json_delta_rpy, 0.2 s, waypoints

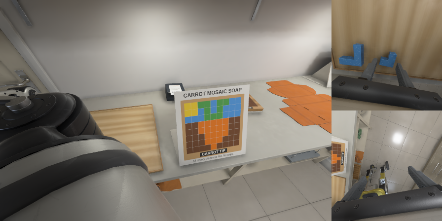R 366 -255 393, 0 0 -100, 0 -100 0, 110. L -57 676 42, 0 0 -100, -59 -81 0, 50. Base. Head 49 42. Camera 95 63 500, 49 56 -67, 75 -66 0

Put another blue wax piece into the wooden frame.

{"right": {"position": {"x": -0.1, "y": -0.3, "z": 0.0}}, "left": {"position": {"x": 0.0, "y": 0.0, "z": -9.0}, "rotation": {"roll": 0.2, "pitch": -0.6, "yaw": -0.1}}, "base": {"forward": 0.0, "left": -0.1, "turn_left": 0.0}, "head": {"pan": -0.1, "tilt": 0.0}}
